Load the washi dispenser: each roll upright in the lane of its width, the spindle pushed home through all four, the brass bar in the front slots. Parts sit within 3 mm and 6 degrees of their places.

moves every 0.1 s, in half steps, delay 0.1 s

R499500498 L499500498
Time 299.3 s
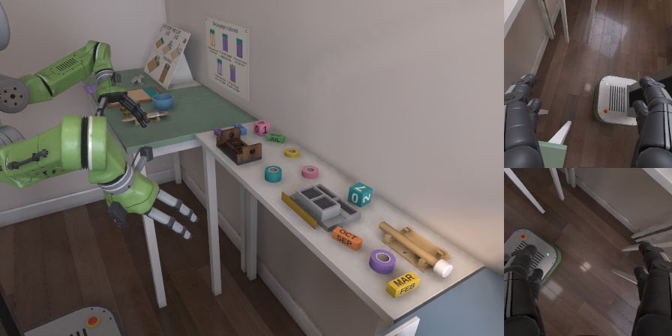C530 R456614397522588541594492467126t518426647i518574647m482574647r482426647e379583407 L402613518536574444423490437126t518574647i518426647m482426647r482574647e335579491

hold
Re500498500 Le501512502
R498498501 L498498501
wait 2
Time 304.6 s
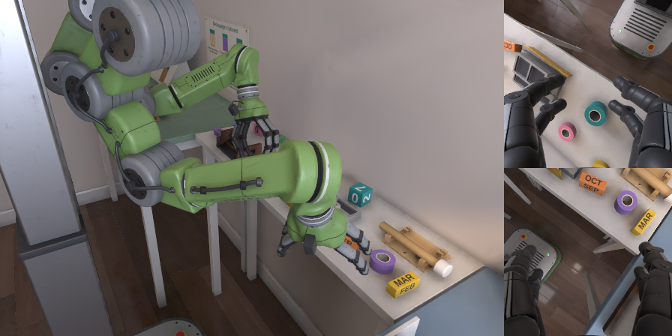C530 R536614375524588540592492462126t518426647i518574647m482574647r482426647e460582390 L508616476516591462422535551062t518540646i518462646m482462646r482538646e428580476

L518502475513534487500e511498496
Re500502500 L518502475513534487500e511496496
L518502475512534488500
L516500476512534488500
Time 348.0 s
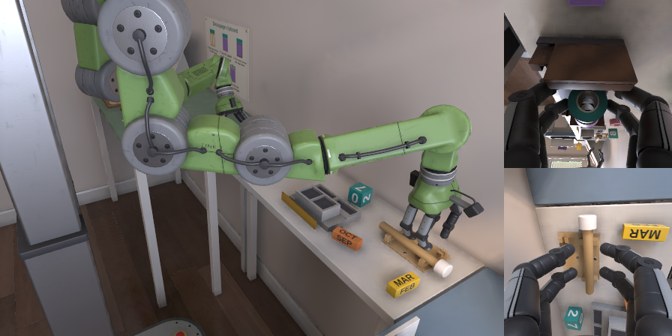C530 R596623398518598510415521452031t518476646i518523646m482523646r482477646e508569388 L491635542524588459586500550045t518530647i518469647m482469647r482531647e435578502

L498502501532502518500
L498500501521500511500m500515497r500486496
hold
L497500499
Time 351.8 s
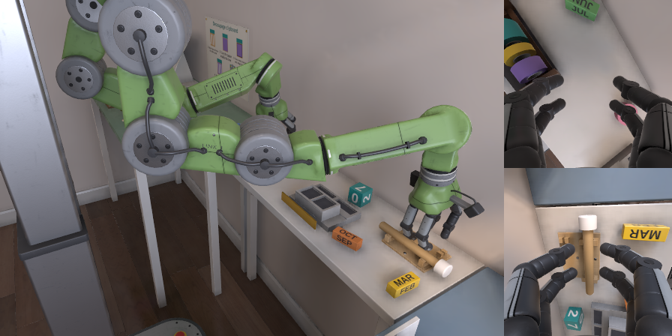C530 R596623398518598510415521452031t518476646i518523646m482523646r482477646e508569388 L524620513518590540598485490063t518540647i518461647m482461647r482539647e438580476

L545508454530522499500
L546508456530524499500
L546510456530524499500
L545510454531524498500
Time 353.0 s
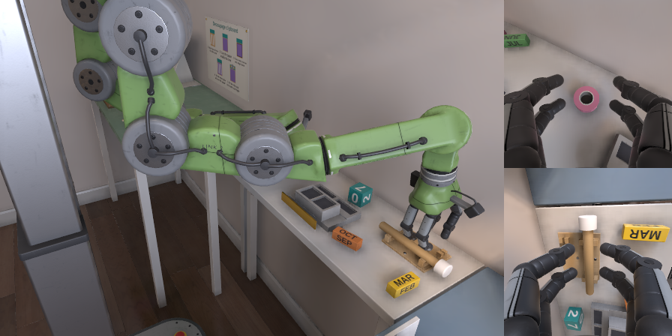C530 R596623398518598510415521452031t518476646i518523646m482523646r482477646e508569388 L548625493539562568587501450063t518540647i518461647m482461647r482539647e447584465

hold
L497498502
hold
hold
L497502502
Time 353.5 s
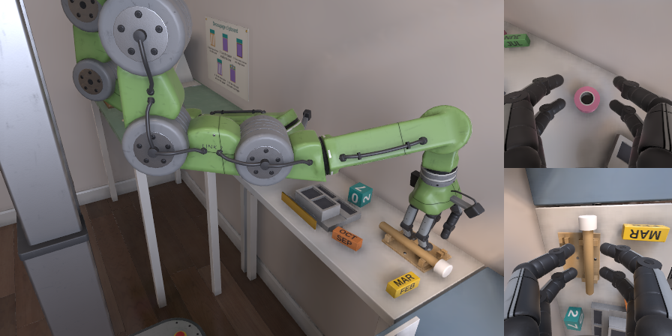C530 R596623398518598510415521452031t518476646i518523646m482523646r482477646e508569388 L547625493539562568587500450063t518540647i518461647m482461647r482539647e447584466

L500522512502500499500
L505544520
L509552523501500497500
L507548519
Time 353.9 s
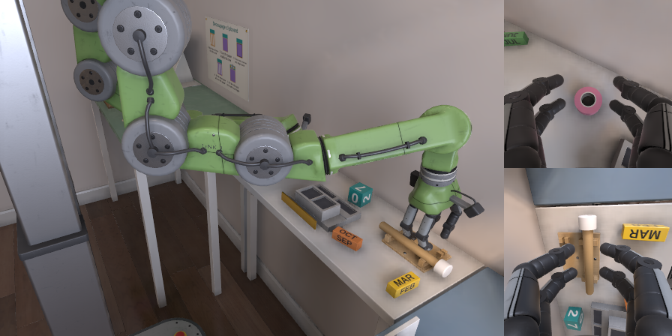C530 R596623398518598510415521452031t518476646i518523646m482523646r482477646e508569388 L548629495539561569587501450063t518540647i518461647m482461647r482539647e448586466

L504540514
L501530509
L500516504
hold
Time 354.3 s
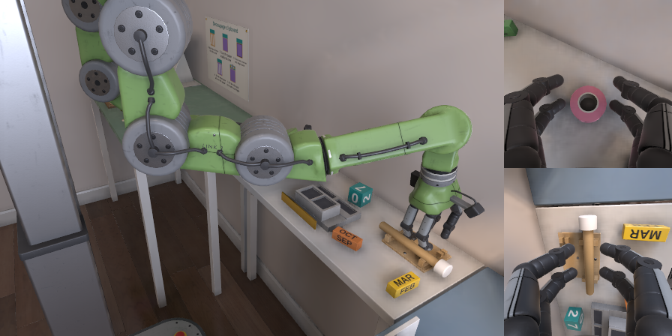C530 R596623398518598510415521452031t518476646i518523646m482523646r482477646e508569388 L550638498539561569587500450063t518540647i518461647m482461647r482539647e450587467

hold
hold
Lt500495500i500505500m500505500r500495500
hold
Lt500495500i500505500m500505500r500495500
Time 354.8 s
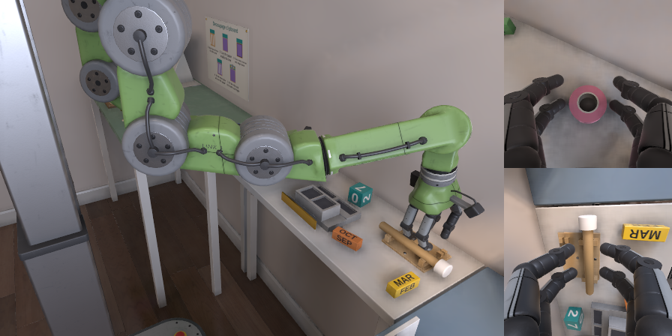C530 R596623398518598510415521452031t518476646i518523646m482523646r482477646e508569388 L550639498540561569587500450062t518539647i518461647m482461647r482538647e450587467

Lt500495500i500505500m500505500r500495500
Lt500499500i500502500m500502500r500498500
Lt500495499i500508499m500508499r500493499
Lt500491498i500513497m500513497r500487497
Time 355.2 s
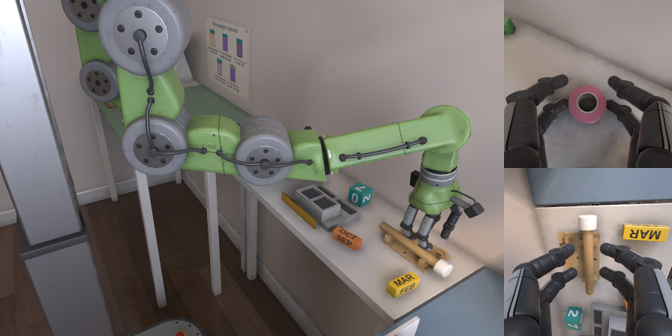C530 R596623398518598510415521452031t518476646i518523646m482523646r482477646e508569388 L550639498540561569587500450050t518533647i518467647m482466647r482533647e450587467

Lt500490498i500514497m500515497r500486497
L496494500t500502501i500497501m500502500r500499500
L496486500
L497470502i500491502m500502500
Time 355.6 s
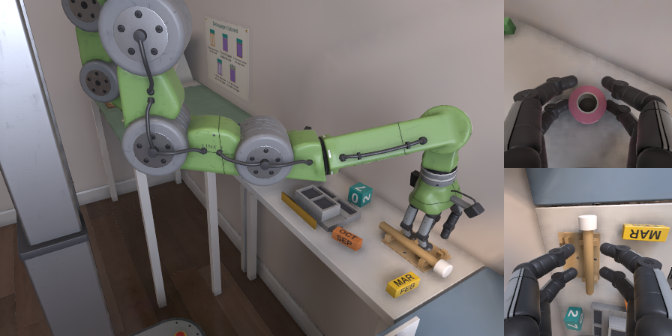C530 R596623398518598510415521452031t518476646i518523646m482523646r482477646e508569388 L550639498539561569587500450031t518525645i518478645m482468647r482531646e450587467

L493452504501502502500m500503500r500498500
L485442509501508509500r500497500
L474440518499516514500m500504500
L473454521499516514500m500504499r500496500
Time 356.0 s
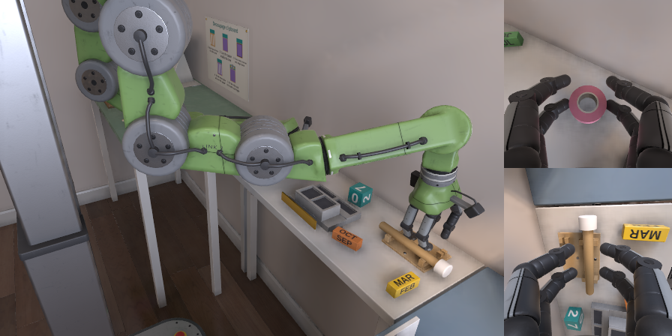C530 R596623398518598510415521452031t518476646i518523646m482523646r482477646e508569388 L549630499540562568585502448045t518530647i518470647m482468647r482533647e447586467

L484476512
L493494504501502502500m500505499r500495500
hold
hold
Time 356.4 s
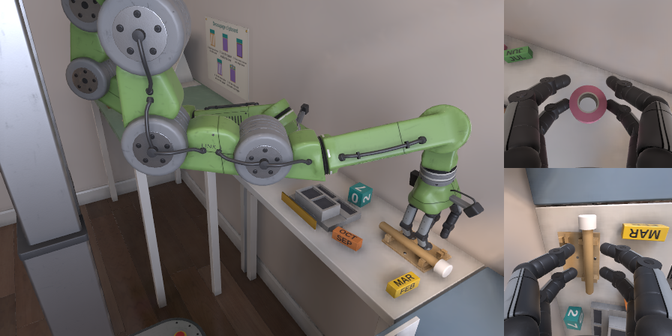C530 R596623398518598510415521452031t518476646i518523646m482523646r482477646e508569388 L545624502541565564581507441045t518530647i518470647m482468647r482533647e443585469

Lr500494499
Lm500505499
Lr500494498
L491496505494490494500m500506499r500493498
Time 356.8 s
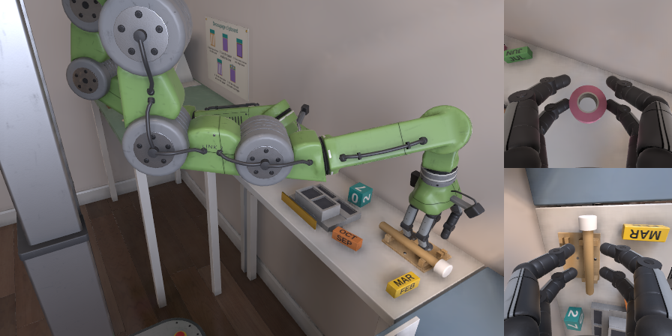C530 R596623398518598510415521452031t518476646i518523646m482523646r482477646e508569388 L545624502541565564581507441045t518530647i518470647m482468647r482532647e443585469

L486494511490476487500
L482490513487468482500
L480490514486468480500m500507499
L480490514486468480500
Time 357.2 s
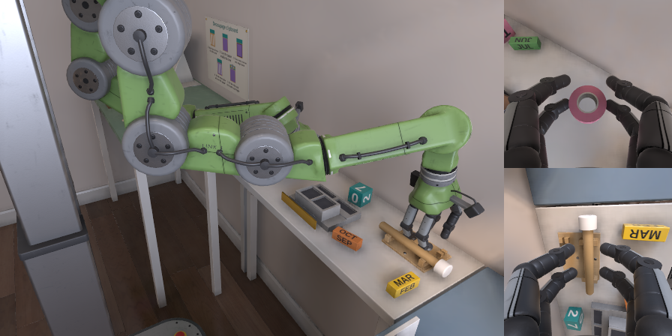C530 R596623398518598510415521452031t518476646i518523646m482523646r482477646e508569388 L543623504536566566590495456045t518531647i518470647m482468647r482532647e443585469

L479494515487468482500r500493499
L479492515487468482500
L480492514489468481500m500508499
L480492514489468481500r500492499
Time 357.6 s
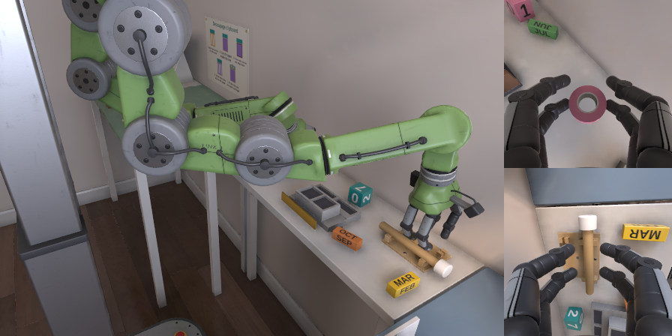C530 R596623398518598510415521452031t518476646i518523646m482523646r482477646e508569388 L539622507530568567595479479045t518531647i518470647m482468647r482532647e443585470

L480494514489468481500
L480494514489466481500m500508498r500492498
L480494514490466480500m500509498
L480492514490468480500r500491498
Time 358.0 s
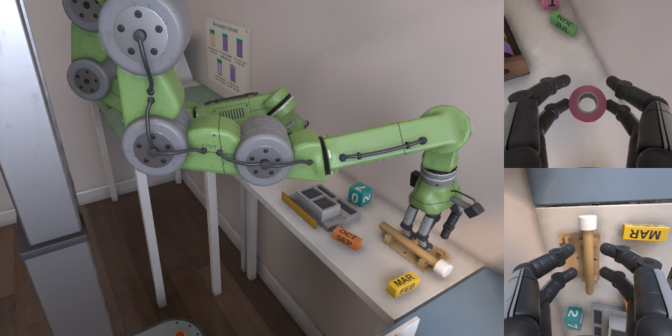C530 R596623398518598510415521452031t518476646i518523646m482523646r482477646e508569388 L535621510523570568594465504045t518531647i518470647m482468647r482532647e443585470

L479494515490468480500
L479494515490466480500
L480494514490466480500m500509498
L480494514491468482500
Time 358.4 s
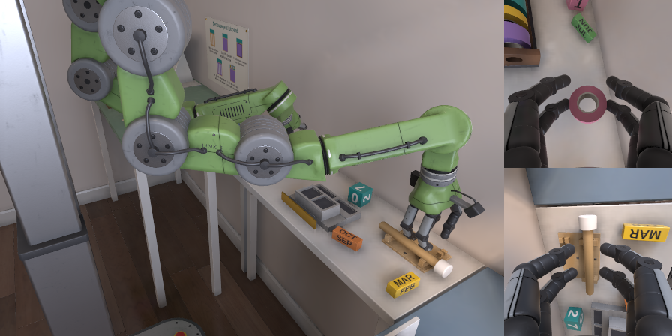C530 R596623398518598510415521452031t518476646i518523646m482523646r482477646e508569388 L531620512518571568583453529045t518531647i518470647m482468647r482532647e443586471

L480494514491468482500r500490498
L480494514493466481500m500510498
L480494514493466481500
L480496514493466481500
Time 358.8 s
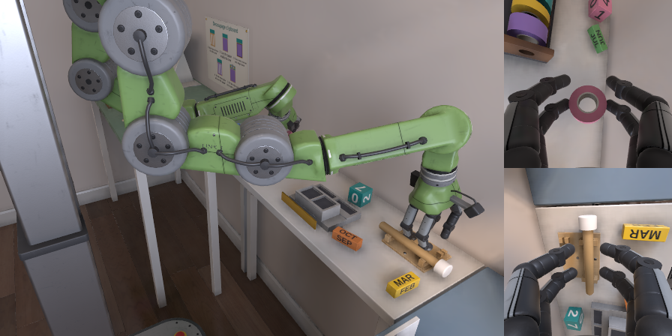C530 R596623398518598510415521452031t518476646i518523646m482523646r482477646e508569388 L527619515511573567566444550045t518531647i518470647m482469647r482532647e444586472

L480496514493466481500r500489498
L480496514495466480500
L480494514495466480500
L479494515495466480500m500511498
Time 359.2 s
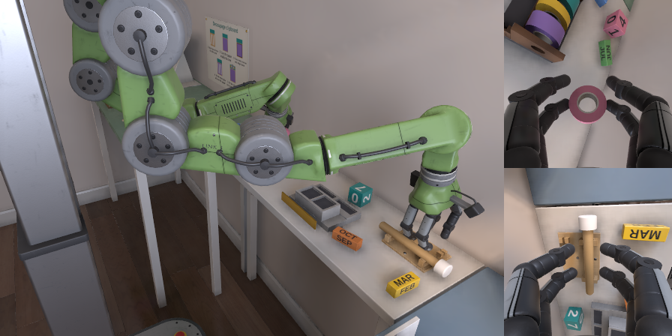C530 R596623398518598510415521452031t518476646i518523646m482523646r482477646e508569388 L523618518506575566543439566045t518531647i518470647m482469647r482532647e444586473

L479494515495466480500
L480498514496466481500
L480498514494466482500r500488498
L480496514496466481500
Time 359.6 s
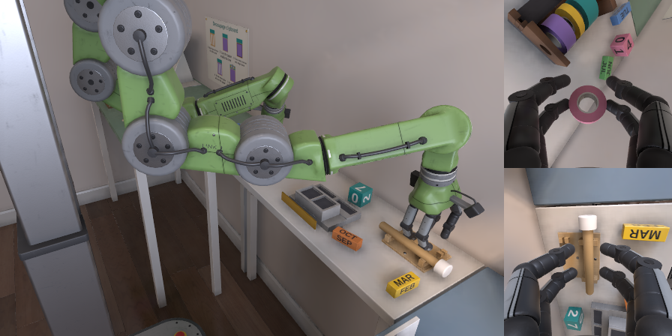C530 R596623398518598510415521452031t518476646i518523646m482523646r482477646e508569388 L520618521501577564516437576045t518531647i518470647m482469647r482532647e444586474

L480496514496466481500
L480496514496466481500m500512498
L479496512498466480500
L479498515498466480500
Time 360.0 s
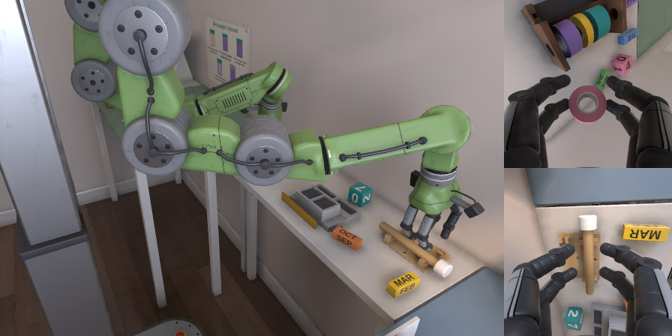C530 R596623398518598510415521452031t518476646i518523646m482523646r482477646e508569388 L516617524496579561488439578045t518531647i518470647m482468647r482531647e444587475

L479498515499466482500r500488498
L480498514497466483500
L480498514497464483500
L480498514499464482500m500513497r500487497
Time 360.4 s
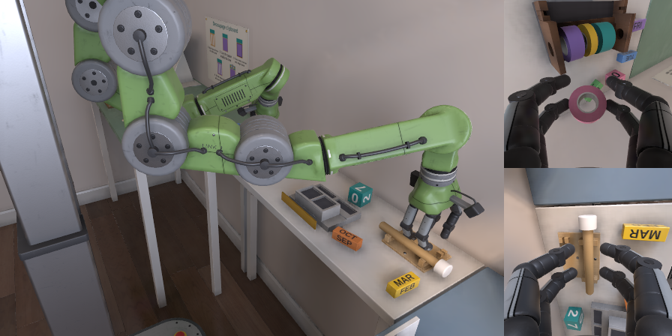C530 R596623398518598510415521452031t518476646i518523646m482523646r482477646e508569388 L512617527492581558461444573045t518531647i518470647m482468647r482531647e444587476

L480498514499466482500
L480498514499466482500
L480496514499464482500
L480496514501464483500
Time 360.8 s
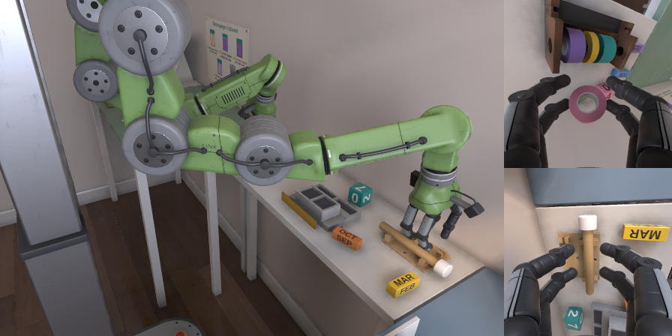C530 R596623398518598510415521452031t518476646i518523646m482523646r482477646e508569388 L508617529488583554436452560045t518531647i518470647m482469647r482531647e444588478

L480498514501464483500m500514497
L480500514500464484500
L479500515500466484500
L480500514500466484500r500486497
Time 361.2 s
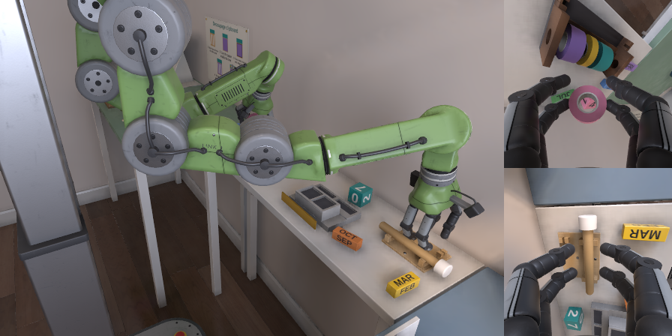C530 R596623398518598510415521452031t518476646i518523646m482523646r482477646e508569388 L504617533484585551416462538045t518531647i518470647m482469647r482531647e443588480

L478498513500464484500
L480498514501464483500
L480500514501464483500
L480500514501464486500m500515497
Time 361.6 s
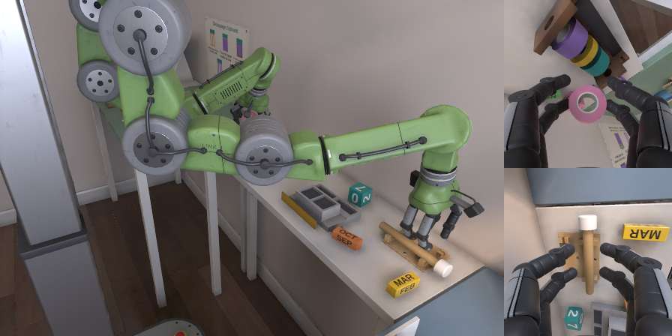C530 R596623398518598510415521452031t518476646i518523646m482523646r482477646e508569388 L500617535483586547406472517045t518531647i518470647m482469647r482531647e443589481

L480500514501464486500
L480500514502464485500
L480500514502464485500
L479500512501464486500r500486497
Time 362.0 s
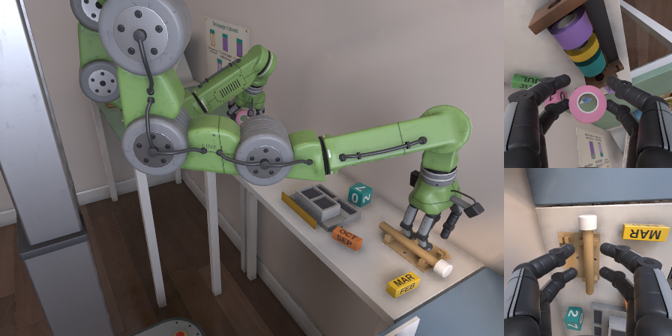C530 R596623398518598510415521452031t518476646i518523646m482523646r482477646e508569388 L497617538480588543402483491045t518531647i518470647m482469647r482531647e443589482

L479500512501464486500r500486496
L480500514502464485500m500515496r500485496
L480502514503464486500
Re500486500 L479516512502466487500
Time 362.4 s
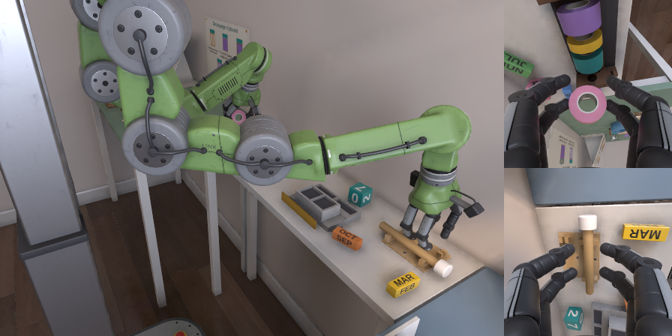C530 R596623398518598510415521452031t518476646i518523646m482523646r482477646e508569388 L493618541479590539407494465045t518531647i518470647m482469647r482531647e442590484

L483530510501470490500m500516496
L488526507500482493500
L495510503
hold
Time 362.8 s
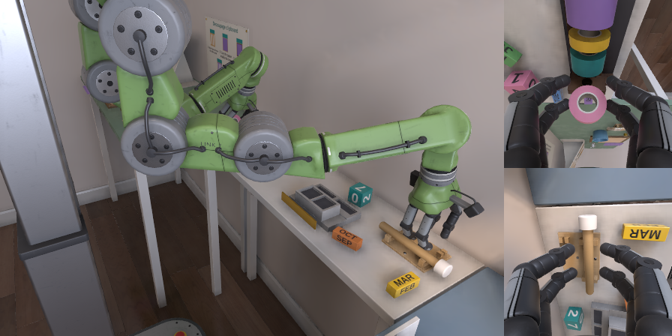C530 R596623398518598510415521452031t518476646i518523646m482523646r482477646e507567388 L490622543478591535414499449045t518531647i518470647m482469647r482531647e441593485

hold
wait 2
L499500498r500484496
hold
hold
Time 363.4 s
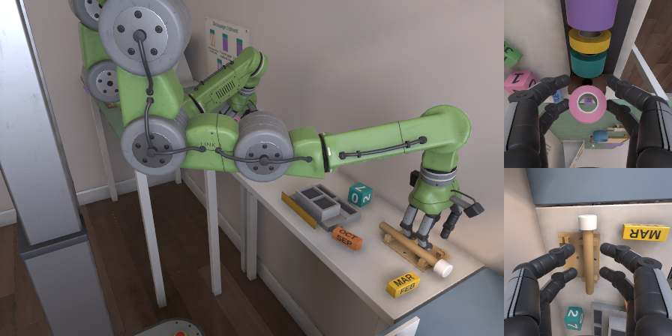C530 R596623398518598510415521452031t518476646i518523646m482523646r482477646e507567388 L490623542479591535414500449045t518531647i518470647m482469647r482531647e441593485

L497518499503500501500
L498536501m500517496
L498540501
L498532501
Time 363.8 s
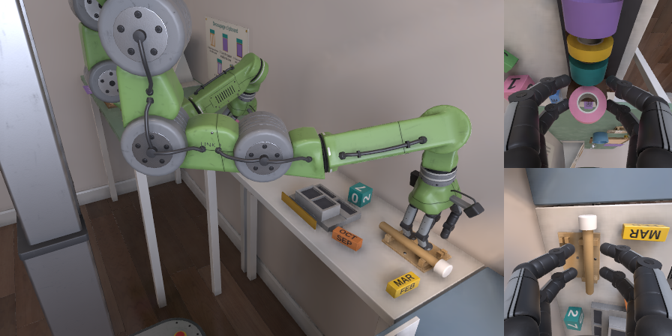C530 R596623398518598510415521452031t518476646i518523646m482523646r482477646e507567388 L491628543478591536414500449045t518531647i518470647m482469647r482531647e440596484

L497530499
L496526500
L495516503
L494506506t500498499i500502499
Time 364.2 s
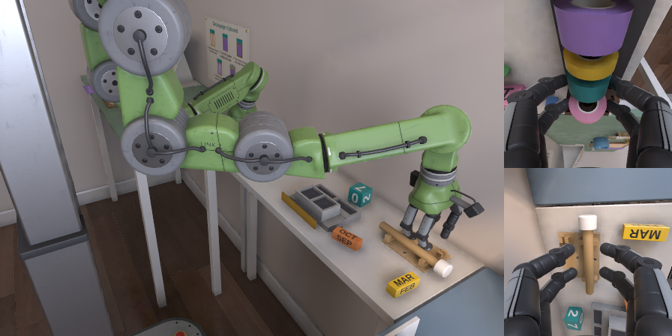C530 R596623398518598510415521452031t518476646i518523646m482523646r482477646e507567388 L490633543478591536414500449049t518532647i518467647m482469647r482531647e439597484

L496504505t500497499i500503499r500483496
L497506502
L499508498495500496500t500496499i500505499m500510498r500491498
L500508496489500493500m500507499r500493499
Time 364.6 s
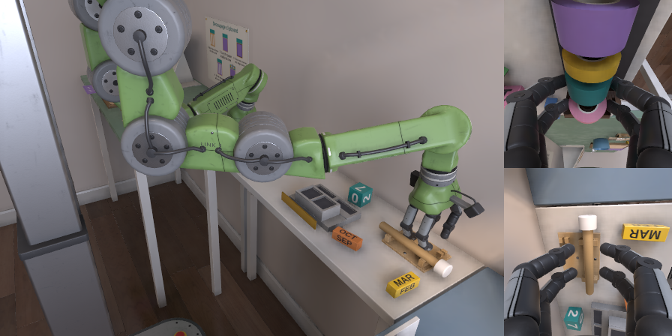C530 R596623398518598510415521452031t518476646i518523646m482523646r482477646e507567388 L490635543479591535414500449048t518532646i518468646m482469647r482531647e438598484

L501508495486502492500m500506499r500494499
L500508493486502492500t500497500i500505500
L500504496491500493500
hold
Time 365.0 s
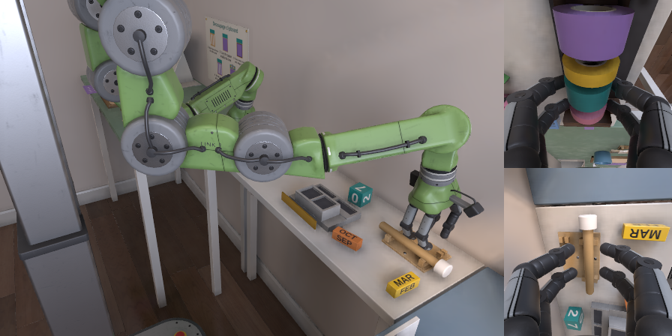C530 R596623398518598510415521452031t518476646i518523646m482523646r482477646e507567388 L491636542484595528414500450045t518530646i518469646m482468647r482532647e438598485

hold
Lt500499499i500503499m500505499r500495499
Lt500499500i500501500m500502500r500498500
Lt500501500i500499500m500499500r500501500
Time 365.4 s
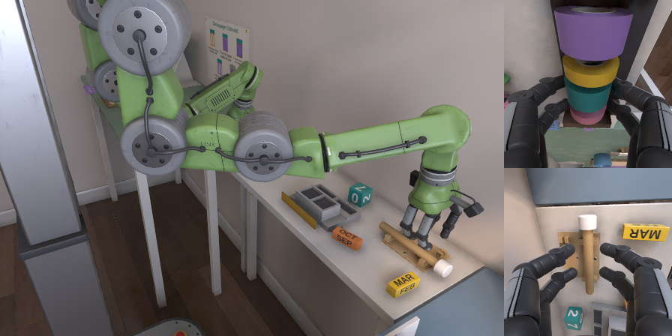C530 R596623398518598510415521452031t518476646i518523646m482523646r482477646e507567388 L491636542485595527414501449045t518530646i518469646m482468647r482532647e438598485

Lt500501500i500498500r500501500
Lt500502500i500497500m500498500r500502500
Lt500503500i500497500m500497500r500502500
Lt500507500i500493500m500494500r500505500
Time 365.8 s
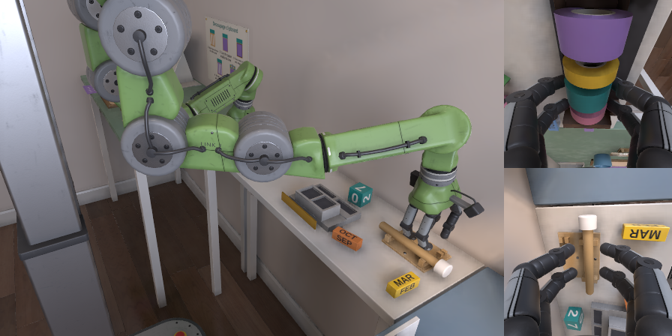C530 R596623398518598510415521452031t518476646i518523646m482523646r482477646e507567388 L491636542485595527414500449049t518532646i518467646m482467647r482534647e438598485

Lt500510500i500491500m500493500r500506500
Li500493500
Lt500503500i500497500
hold
